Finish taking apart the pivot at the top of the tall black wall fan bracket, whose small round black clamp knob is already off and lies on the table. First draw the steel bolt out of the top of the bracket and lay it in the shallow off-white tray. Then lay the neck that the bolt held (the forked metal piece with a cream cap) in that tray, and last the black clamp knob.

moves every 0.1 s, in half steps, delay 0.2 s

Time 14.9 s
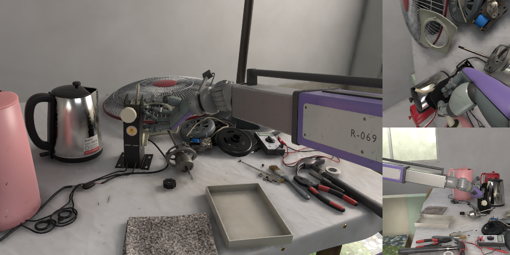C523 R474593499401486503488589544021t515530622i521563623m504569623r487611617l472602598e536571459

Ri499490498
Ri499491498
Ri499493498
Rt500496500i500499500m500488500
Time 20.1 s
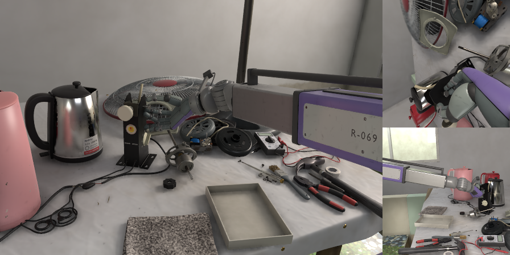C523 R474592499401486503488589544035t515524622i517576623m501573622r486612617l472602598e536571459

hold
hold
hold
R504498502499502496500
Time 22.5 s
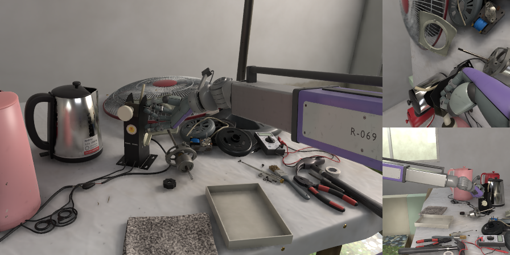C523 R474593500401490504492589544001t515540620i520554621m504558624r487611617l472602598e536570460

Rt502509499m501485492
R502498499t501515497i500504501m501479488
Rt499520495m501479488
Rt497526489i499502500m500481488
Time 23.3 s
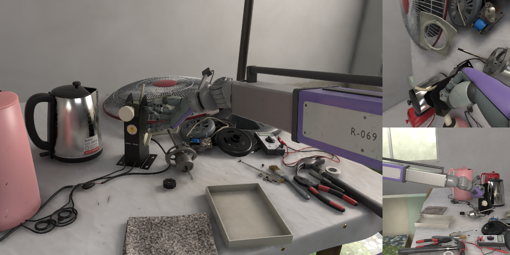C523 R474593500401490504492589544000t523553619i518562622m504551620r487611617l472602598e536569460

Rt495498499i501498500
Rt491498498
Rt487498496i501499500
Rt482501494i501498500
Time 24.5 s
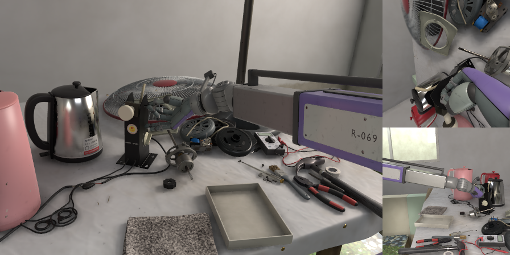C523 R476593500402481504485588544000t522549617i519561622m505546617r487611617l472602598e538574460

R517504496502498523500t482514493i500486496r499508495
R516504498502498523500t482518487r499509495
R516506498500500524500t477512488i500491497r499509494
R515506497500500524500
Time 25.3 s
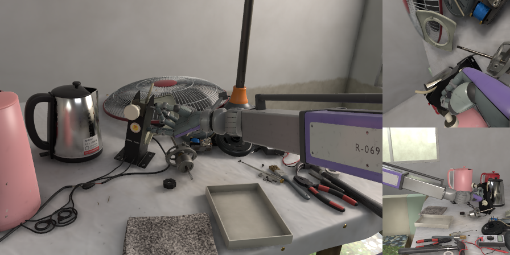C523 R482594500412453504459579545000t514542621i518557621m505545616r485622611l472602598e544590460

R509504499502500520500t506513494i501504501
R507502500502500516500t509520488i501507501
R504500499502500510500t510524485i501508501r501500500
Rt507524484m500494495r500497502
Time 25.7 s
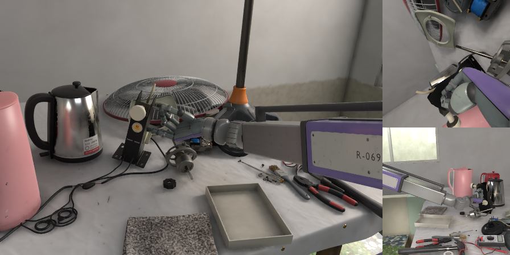C523 R484595500419442504450574546000t514543621i518558622m505545616r485623611l472602598e545596460

Rt501521484i499493499m500500501r500495503
Rt496517486m500505504r500494504
hold
Rt488487509
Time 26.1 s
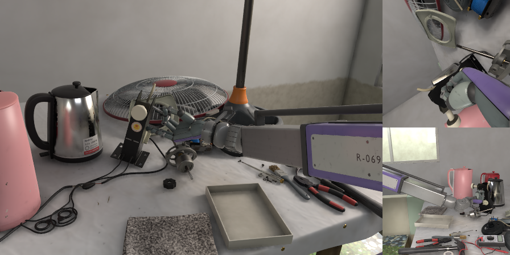C523 R484595500421439503447571546000t525559611i519572624m505538611r486621612l472602598e545598460

Rt480478511m500503502
Rt472473509
Rt472479502i500493499r501496502
Rt493497500i500497500m500503502
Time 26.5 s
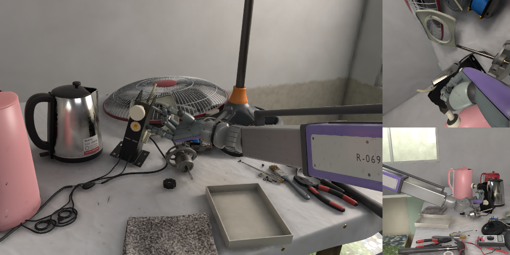C523 R484595500421439503447571546000t519549618i519569623m505539612r486618614l472602598e545598460

Rt500504498r501496502
Rt501506497i499498500m500503502r500496502
Rt501505497m500502501
Rm500501500
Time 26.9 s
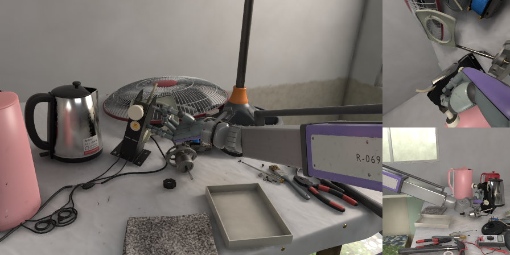C523 R484595500421439503447571546000t517546620i519566623m505539612r487614616l472602598e545598460

Rt500505497
Rt500509495
Rt500512493i500497499m499500500
Rt500514492m500499500
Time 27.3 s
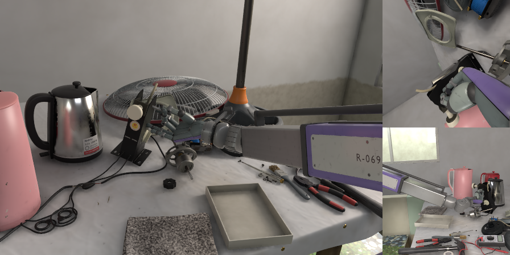C523 R484595500421439503447571546000t518547619i518567623m505539612r487611617l472602598e545598460

R503492498499498498500t500516490i500497500
R500488497500496493500t500518487
R499486498499494488500t500518487m500498499
R499486498501494487500
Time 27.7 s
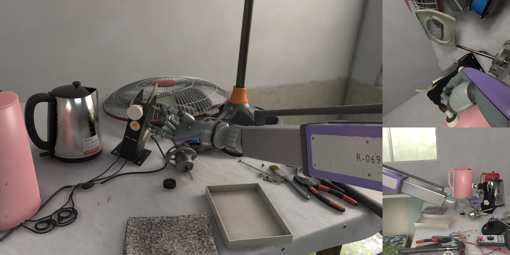C523 R484595500421439503447572546000t518551617i518570623m505539613r487611617l472602598e545596460

R499488498500492486500
R496488498500490486500
R494490499501490484500
R494490499502490486500t500496503
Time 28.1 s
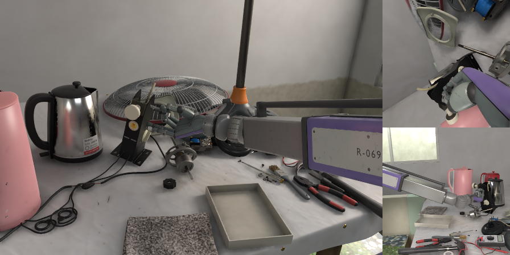C523 R483593500415447499452577543000t517553615i518573624m505539613r487611617l472602598e546590462

R494492499502490486500t500494505
R494494499500490486500t500493505
R494496499501492487500t500499501m500500501
R497498500502492486500t499502499i500496500m500501501
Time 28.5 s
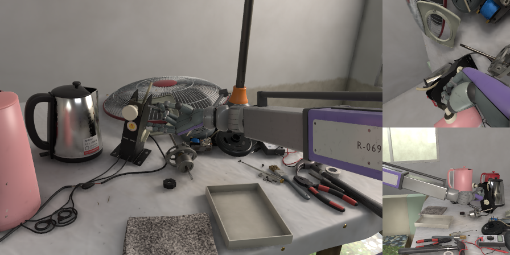C523 R482592499410457493458581541000t518549619i518571623m505538612r487611617l472602598e545584466

R499500498502494489500t499504498
R499498498501494492500i500495500
Rt499503498m500499499
hold
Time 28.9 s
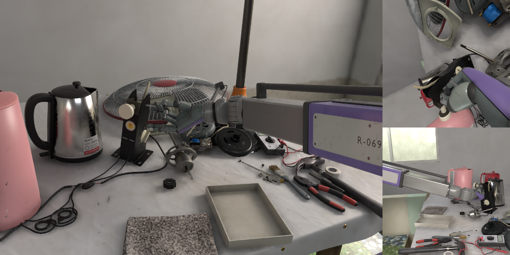C523 R481593499407464489463584539000t518548619i518569623m505538613r487611617l472602598e545582468

hold
hold
Rt497486505i503510501m499519511
Rt497471504m500515506
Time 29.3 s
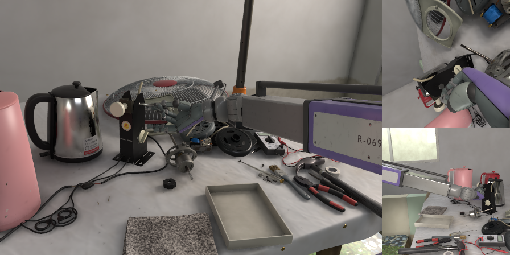C523 R480593499407466487464585539000t518550617i518565623m505538612r487611617l472602598e545581468

Rt497469504i502510501m500514505
Ri503510500m500513502
Ri502510499m499515503
Ri501507499m499516503
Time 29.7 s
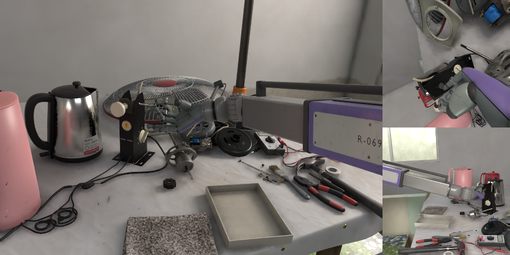C523 R480593499407466487464585539026t515524622i521575624m505553619r487611617l472602598e545581468

Ri499500500m499514502
Ri498495500m500509501
Ri499492500
Ri499495500
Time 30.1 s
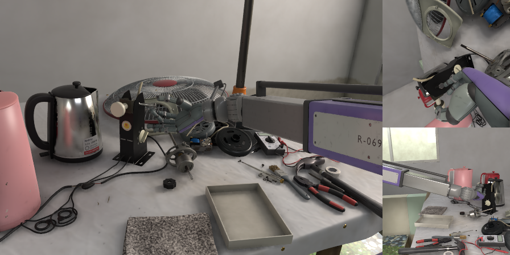C523 R480593499407466487463584539044t515518622i522582624m504572623r487611617l472602598e545581468

Ri500497499
hold
hold
R500498503502506499500
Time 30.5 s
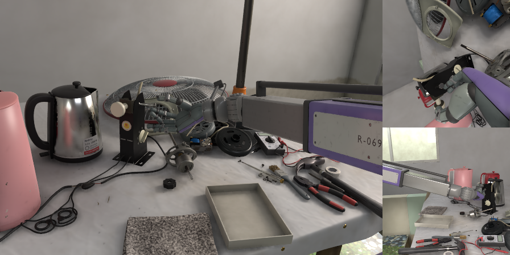C523 R480593499407466487463584539043t515518622i521575623m504575623r487611617l472602598e545581468

R499498506505510497500
R497496510508516494500
R496496512510520490500
R496496512510522490500i500499501
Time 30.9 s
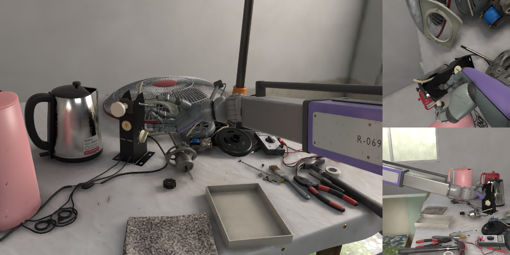C523 R480593500406468491467584543042t515518622i521576623m504575623r487611617l472602598e544580466

R495498513510520490500
R488498511509518491500i500499500
R483498507507514493500
R481496504503508493500
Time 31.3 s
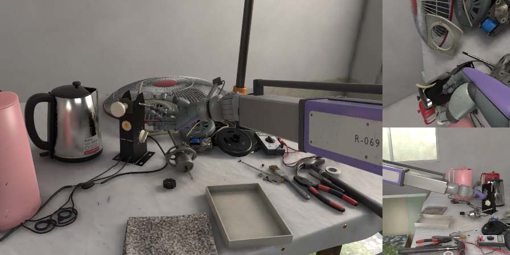C523 R478593504403474502479582553042t515518622i521575624m504575623r487611617l472602598e540578462

R480496502501502494500
R486498500
hold
hold
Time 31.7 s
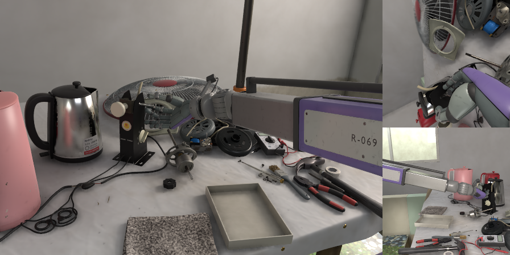C523 R474593505402479506485582555042t515518622i521574623m504575623r487611617l472602598e535576461

R503496498
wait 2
Rt500498500i500493500m500494500
Rt500513500i500490500m499489502
Rt500518500i500490500m500486500
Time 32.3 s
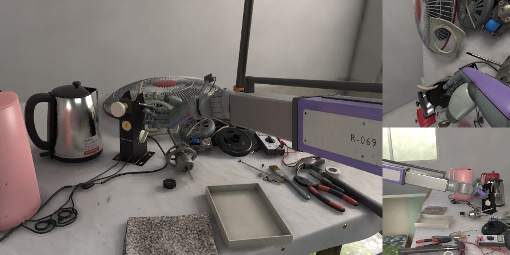C523 R474593505402479506485582555041t515518622i521573623m504574623r487611617l472602598e535576461

Ri500490499m500485498
Rt500508499m501485495
Rm501487495
Ri500495499m501484492
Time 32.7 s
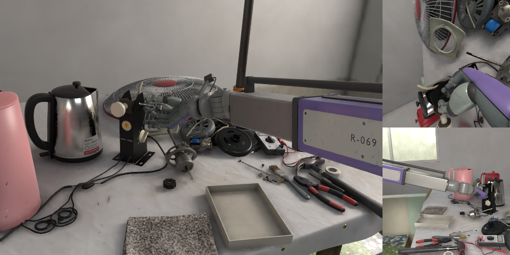C523 R474593505402479506485582555009t515534622i521561622m504557622r487611617l472602598e535576461

Ri500494498m501484491
Ri500492498
Ri499494498m500498499
Rt500501500i499494498m498509505
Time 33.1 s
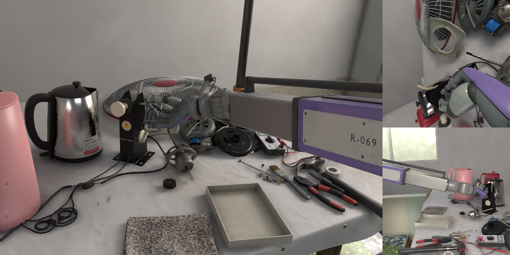C523 R474593505402479506485582555000t515534622i521556621m505540614r487611617l472602598e535576461

Ri499496499m497519510
Ri499497499m496521510
Rt501515497i500493498m500503499
Rt502522494i500492497m502492494
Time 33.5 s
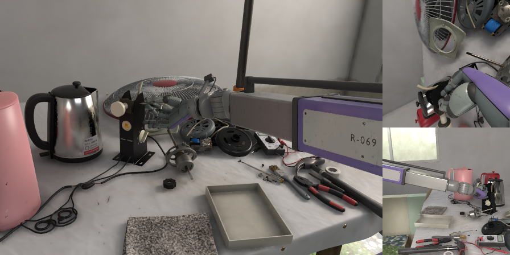C523 R474593505402479506485582555005t515534622i520554621m502556622r487611617l472602598e536576461

Ri501497499m503487492
Rt502514495m502480487
Ri500497498m501480487
Ri499497499m500481487
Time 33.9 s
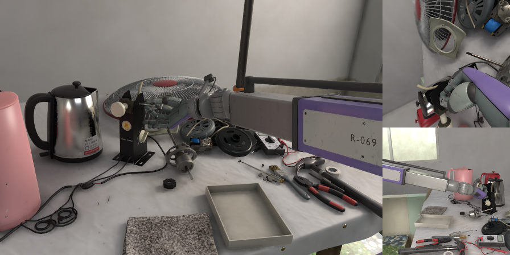C523 R474593505402479506485582555000t517543621i521552620m504554620r487611617l472602598e535576461

Rt499512494i498496498m498483484
Rt500512494i498492496m499486485
Ri499493497m501488487
Rm502493491
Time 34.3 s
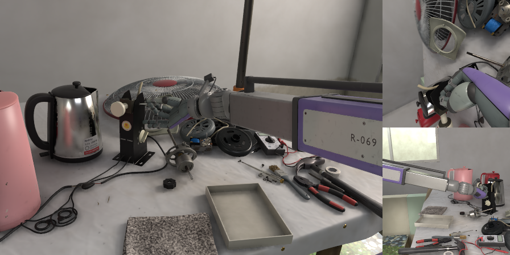C523 R474593505403478506485582555000t517542622i520552620m505538609r487611617l472602598e535576461

Ri500496498m502498497
Ri500496499m501503502
Rt501513495m499507506
Rm498510509
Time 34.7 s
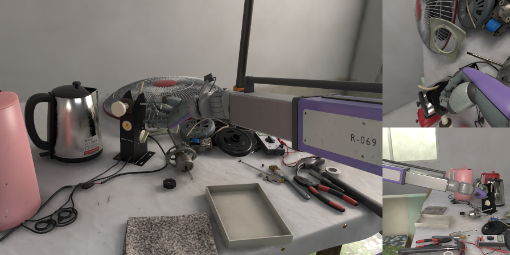C523 R474593505403478506485582555000t517543621i521553620m506539609r487611617l472602598e535576461

Rm499511509
R508500497i499491496m500510508
R514502495i499489495m501506504
R517504496i499486494m501500500
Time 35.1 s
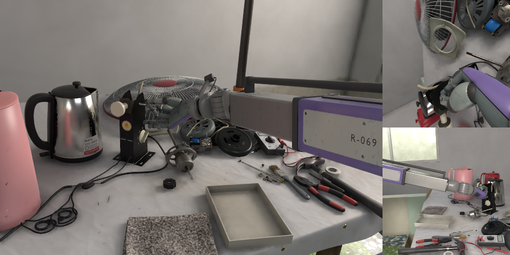C523 R474593505403479506485582555000t517545621i521555621m505546616r487611617l472602598e536576461

R518504497i498480490m500495495
R513502498i498479490m499492492
Ri498480490m500491491
Ri499483491m500490490
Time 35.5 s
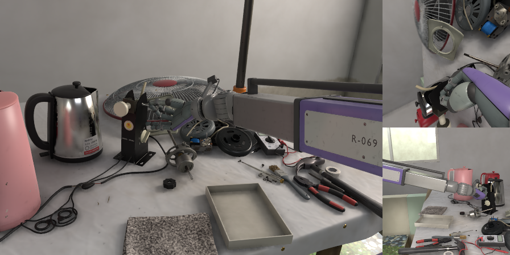C523 R476594504403478506485582555000t517544621i522549619m505545614r487611617l472602598e538577460

Rm500491490
Ri500487493m501493493
Ri500489495m501497498
Ri500492496m500502503
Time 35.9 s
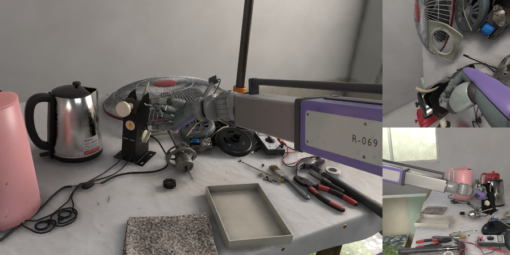C523 R477594505403478506485582555000t516540623i520545617m505538608r487611617l472602598e538577460

Ri500495498m499506507
Ri500497499m498510509
Ri500499499m498513509
Ri500499499m499513508
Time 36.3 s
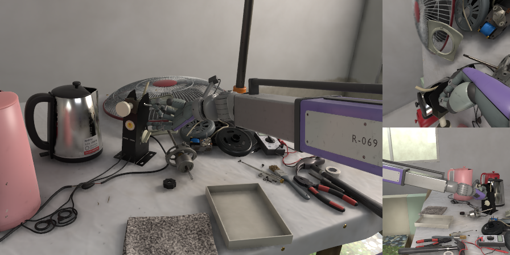C523 R477594504403478506485582555000t517541622i521548619m505541613r487611617l472602598e538577460

Ri500502500m501509504
Ri499498498m502500498
Ri498494497m501492493
Ri498489495m499486489
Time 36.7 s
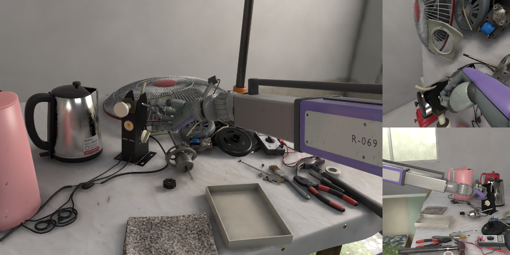C523 R476594504402479506485582555000t515544622i522552620m504552619r487611617l472602598e538577460

Ri498486494m498486489
Ri498489496
Ri498491497m498490492
Rt500513494i497491496m499495496
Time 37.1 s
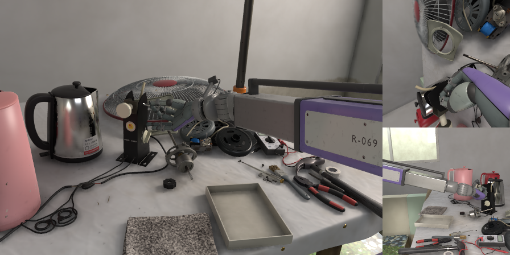C523 R477594504402479506485582555000t517543622i523547618m505545613r487611617l472602598e538577460

Ri499493497m500498499
Rt501515494i499495498m499495495
Ri498498499m499494495
Ri499499499
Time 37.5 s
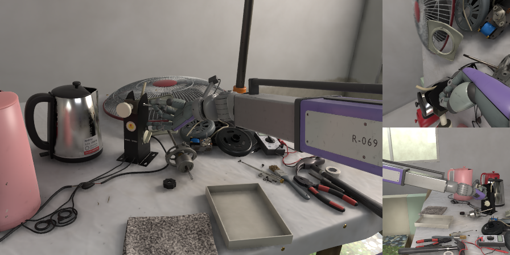C523 R477593504403478506485582555000t516541622i520546618m505541610r487611617l472602598e538577460

Ri498508502
Rt502515493i499510502
Ri500510502
Ri502509502
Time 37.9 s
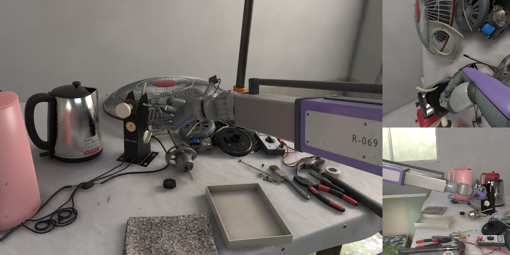C523 R477593505403478506485582555000t515541623i520548618m505540610r487611617l472602598e538577460

Ri503506503
R504502495500500503500t501513494i502497500
R508504497500500507500t497511496i501490498m499496497
R512506499502500513500t495510495m499497497
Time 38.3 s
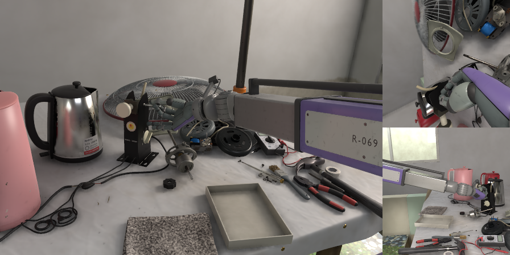C523 R477594504403477506485582555000t519544621i523557621m504539609r487611617l472602598e538578460

R513508498501500519500t493510496i497490497
R514508500501500522500t492511495i496487495
R516508498501500522500i497493497m500498498
R514506500502500520500t499511495i500501500
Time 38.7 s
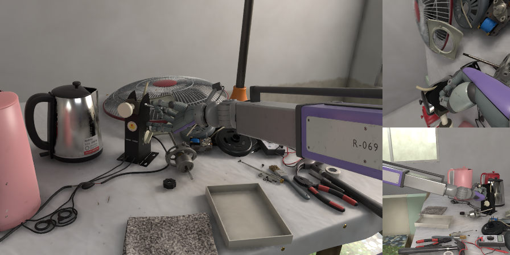C523 R479595504406466506475579556000t516542622i521550620m504539609r487611617l472602598e540584460

R513508498502500520500t502512495i503508502r502500500
R512506499503500518500i504509502r503500499
R510504500503500515500t500509496i503510502r504500499
R507502500501500509500t498508497i502509502
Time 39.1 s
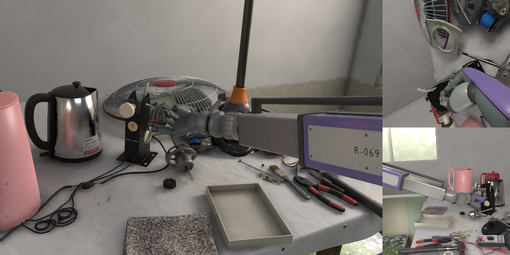C523 R481595504412454506465574557000t518544621i522556621m505540609r487611617l472602598e542591460

Rt496507497i498497499r503499500
hold
Rt498507497i497487496r497500501
R503500500501500502500t498507497i498488496r495494503
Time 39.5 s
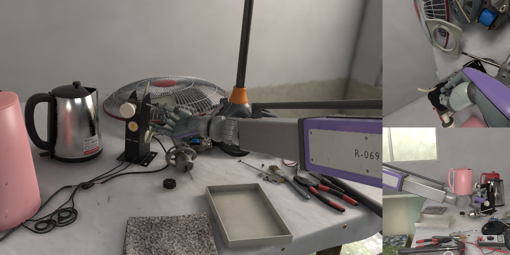C523 R482596504413451506462573557000t518545621i522558622m505540610r489611616l472602598e543593460

R504500499502500506500t497507497i498482493r494491504
R504502499500500510500i498487495r493493503
R506504498500498514500t497509496i499489495
R508504497501498519500r499500500
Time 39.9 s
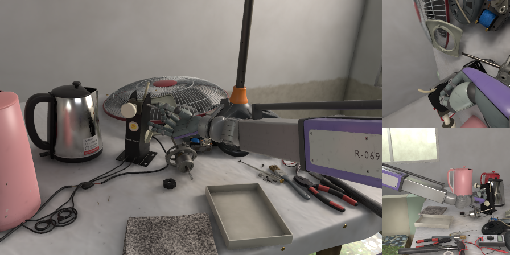C523 R482596504415448506461572557000t517543622i521550619m505539609r484606619l471601598e543594460

R509506499502500520500
R509504499502500520500t501509496i499499499r505507497
R509502499503500518500i498498499r508511494
R507502500502500513500i498497499r507509495
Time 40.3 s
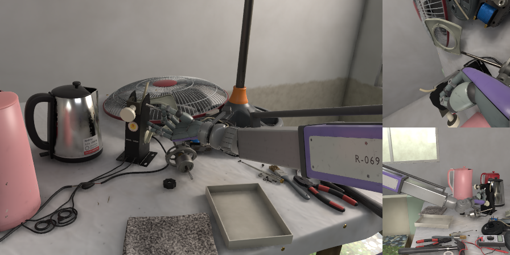C523 R484597504422438505452566558000t516543622i522550619m505539608r484607619l471602598e543601460

R503500498500500507500i498493497r501502499
R502498499i499489496r497497502
Ri500486494
Ri501483493
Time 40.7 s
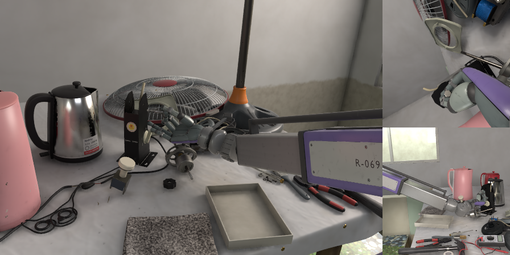C523 R485597504426433505448563558000t515542622i518552620m504538608r489614616l472602598e543604460

Ri499482491r499499501
Ri497486493
Ri499495498
Ri498500499
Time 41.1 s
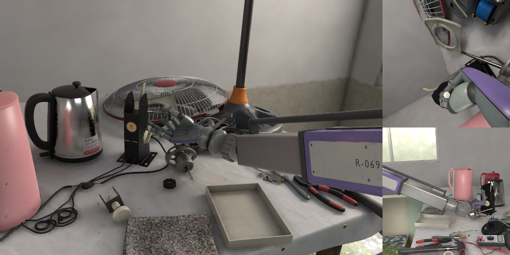C523 R485597504426433505448563558000t515540622i522547619m504537607r487612617l472602598e543604460

R505494497499500498500i498506501
R514484495496500488500t501511496i497510502
R523474491494498475500i498502499
R534470486492496461500i500495498
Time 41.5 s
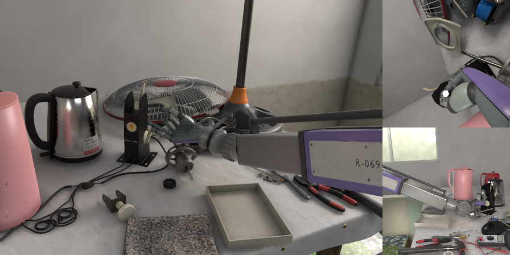C523 R485597504425434505449564558000t516543622i520553620m504538608r487611617l472602598e543604460

R538470481492494454500i501491498
R539478475493492451500
R536486472494488450500i501492498
R534494469496486449500i500491497
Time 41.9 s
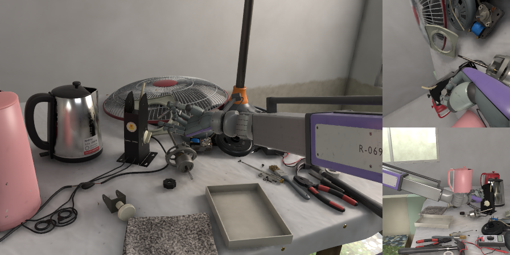C523 R492592500408462505470580552000t516545621i520556621m504539608r487611617l472602598e552583457

R533496467496484449500i500487494
R533496467497484451500i499484493
R531496468496484449500i498482491
R529498468496484449500i497489495
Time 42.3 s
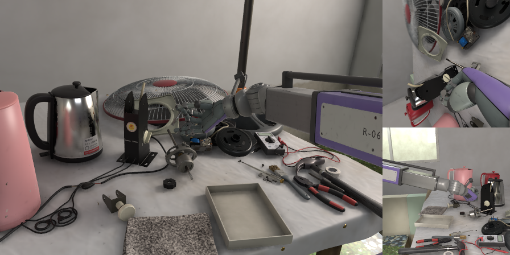C523 R498593493400496496495588547000t516544622i523552620m504538608r487611617l472602598e556567455

R527498466496482449500i496488494
R527500466496482449500i497492496
R526502464497482451500i500495498
R526504464497482451500i500496499
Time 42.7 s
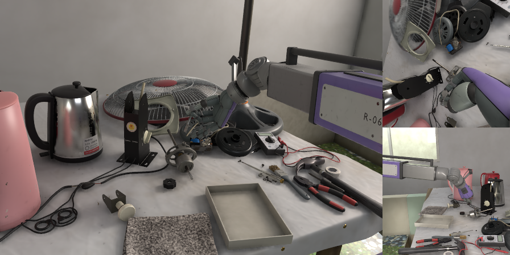C523 R505594486406531485522586545000t515543622i520551619m504538608r487611617l472602598e554553454

R526506464496482449500i501496499
R525510463494484450500
R525514463494484450500i500493497
R527516462494482450500i500490495
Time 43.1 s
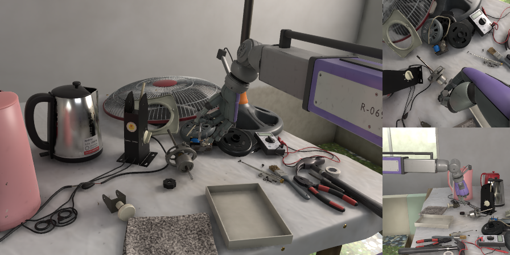C523 R511597479425561475546576547000t516544622i521553620m504538608r487611617l472602598e546545452

R526522460495482447500i499488494
R526526457496482449500i498487493
R526532457494484450500i499493497
R526536457494484450500i501496499
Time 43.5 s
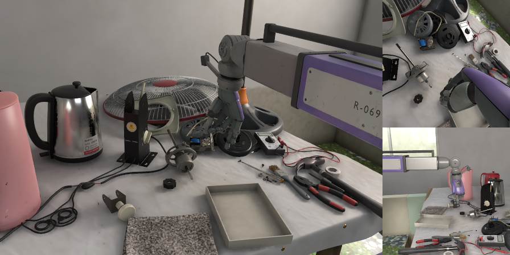C523 R517601472450580467563560550000t516543622i521551619m504538608r487611617l472602598e539543449

R526538457493482449500
R528538456493482449500i500496499
R528542456494482450500i499493497
R527546454494484450500i499489495
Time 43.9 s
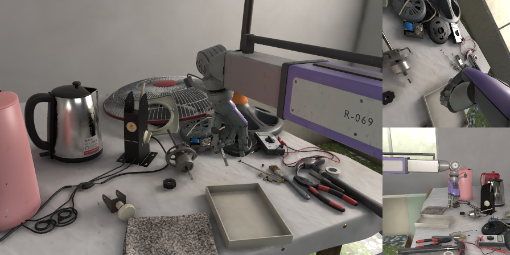C523 R525609462489591460575534557000t516544621i521552620m504538608r487611617l472602598e525551442

R526552457495484452500i499485493
R522564465496486459500i499484493
R518574473496490471500
R510574486497496485500i500485493
